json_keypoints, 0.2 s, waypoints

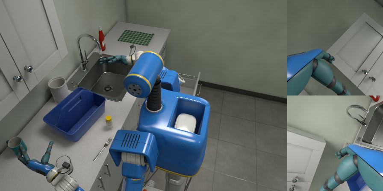R 455 -304 1501, 57 80 17, 77 -46 -44, 96, tips 15 -12 123, 21 106 124, 4 106 125. L 469 342 1509, 59 -80 11, -76 -60 -25, 96, tips 15 12 123, 21 -106 124, 4 -106 125. Base. Camera -134 687 2330, 23 -67 -71, -95 -32 -1
{"right": {"points": [386.1, -400.2, 1480.6, 409.7, -277.5, 1526.8, 499.5, -330.4, 1475.9], "thumb": [15.0, -12.0, 123.1], "index": [21.2, 105.6, 124.3], "middle": [4.0, 106.3, 125.3]}, "left": {"points": [397.5, 437.7, 1496.4, 424.3, 307.2, 1495.0, 512.8, 376.6, 1523.5], "thumb": [15.1, 11.9, 123.1], "index": [21.2, -105.6, 124.3], "middle": [4.1, -106.1, 125.3]}, "base": [0.0, 0.0, 0.000]}

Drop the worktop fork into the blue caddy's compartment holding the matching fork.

{"right": {"points": [387.6, -400.7, 1424.2, 411.2, -277.9, 1470.4, 501.0, -330.9, 1419.5]}, "left": {"points": [398.9, 438.0, 1439.8, 425.6, 307.5, 1438.6, 514.1, 376.9, 1467.0]}, "base": [-0.3, -0.1, 0.000]}
